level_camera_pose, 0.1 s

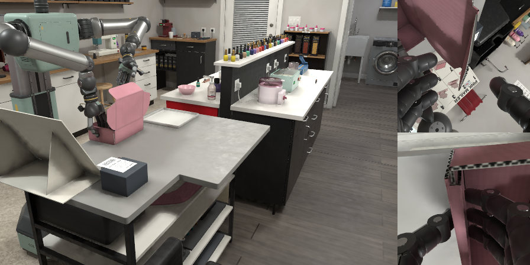R -446 545 1394, 16 99 -7, 44 0 90, 4, tips 0 -13 144, 23 8 146, 0 9 146, -23 9 146. L -328 333 1545, 17 46 -87, 64 -72 -26, 56, tips 0 38 145, 23 -36 147, 0 -36 147, -23 -36 147. Base. Camera 588, 0 36 93, 100 -1 0
R389636599516599493544500590004t500500500i500500500m500500500r500500500 L418583636517546413564428474056t500500500i500500500m500500500r500500500 B500500500

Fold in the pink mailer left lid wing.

R388638599515599493544500590000t500521490i500489496m500489496r500490496 L422586643516548414575437479056t500501500
